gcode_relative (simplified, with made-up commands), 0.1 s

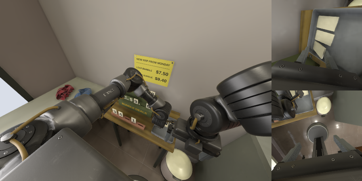R 313 -50 312, 0 0 -100, 0 -100 0, 110. L 572 65 50, 61 -1 -79, -79 1 -61, 50. Base. Camera 124 42 684, 66 38 -65, 50 -87 0

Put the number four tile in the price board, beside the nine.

T2 G91 G1 X-7.0 Y-0.1 Z-0.5
